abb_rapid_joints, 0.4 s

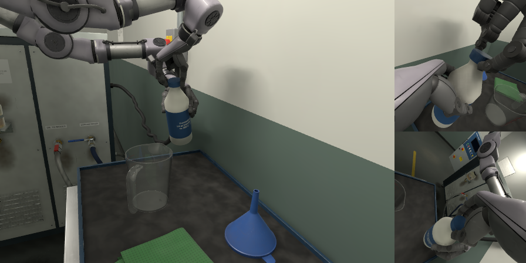R joints 65 -15 42 36 -111 -118, 632 -8 1262, 24 23 -94, -74 68 -2, 32, tips 15 20 124, 22 67 125, 5 67 125, -12 43 56, -28 40 51. L joints 52 -6 42 50 -77 -21, 650 13 1171, -37 -58 -73, -81 58 -4, 71, tips 15 -9 125, 25 -96 127, 5 -93 126, -15 -93 123, -37 -92 108. Torso joints 722. Camera 373 -718 1371, 41 85 -33, 91 -42 4
T_ROB_R: MoveAbsJ [64.8,-14.9,41.9,35.5,-110.8,-118.3], vmax, fine, tool0;
T_ROB_R: g_MoveTo 31.5;
T_ROB_R: Set_thumb [14.7,20.5,124.2];
T_ROB_R: Set_index [22.2,66.6,125.4];
T_ROB_R: Set_middle [5.0,67.4,125.3];
T_ROB_R: Set_ring [-11.7,42.5,56.3];
T_ROB_R: Set_little [-27.7,39.8,51.4];
T_ROB_L: MoveAbsJ [52.2,-6.3,41.6,50.4,-77.3,-21.1], vmax, fine, tool0;
T_ROB_L: g_MoveTo 70.9;
T_ROB_L: Set_thumb [15.4,-8.6,124.9];
T_ROB_L: Set_index [25.0,-96.2,126.6];
T_ROB_L: Set_middle [5.0,-92.9,125.7];
T_ROB_L: Set_ring [-14.9,-93.1,122.7];
T_ROB_L: Set_little [-37.4,-91.5,108.2];
Set_torso [721.6];

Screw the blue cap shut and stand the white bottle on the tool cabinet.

T_ROB_R: MoveAbsJ [66.7,-16.9,38.2,31.2,-111.8,-125.7], vmax, fine, tool0;
T_ROB_R: g_MoveTo 16.5;
T_ROB_R: Set_thumb [21.9,72.9,98.0];
T_ROB_R: Set_index [19.8,37.2,113.0];
T_ROB_R: Set_middle [5.0,39.7,111.3];
T_ROB_R: Set_ring [-11.6,42.6,56.2];
T_ROB_R: Set_little [-27.5,39.9,51.3];
T_ROB_L: MoveAbsJ [52.4,-5.5,41.4,51.5,-78.5,-23.1], vmax, fine, tool0;
T_ROB_L: g_MoveTo 56.2;
T_ROB_L: Set_thumb [19.7,-55.1,112.1];
T_ROB_L: Set_index [26.9,-81.6,129.1];
T_ROB_L: Set_middle [3.0,-74.9,123.8];
T_ROB_L: Set_ring [-14.9,-86.6,122.8];
T_ROB_L: Set_little [-37.9,-91.6,108.3];
